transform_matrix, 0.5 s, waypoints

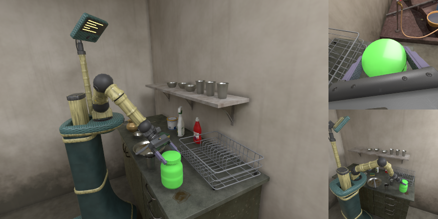R 492 -485 202, 55 -61 -57, -75 -66 -1, 95. Camera 394 -1236 658, 10 96 -26, 99 -12 -6
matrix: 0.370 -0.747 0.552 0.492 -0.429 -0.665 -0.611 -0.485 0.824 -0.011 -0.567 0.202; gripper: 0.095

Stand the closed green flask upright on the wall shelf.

matrix: 0.497 -0.584 0.641 0.492 -0.360 -0.811 -0.461 -0.394 0.789 -0.002 -0.614 0.272; gripper: 0.085
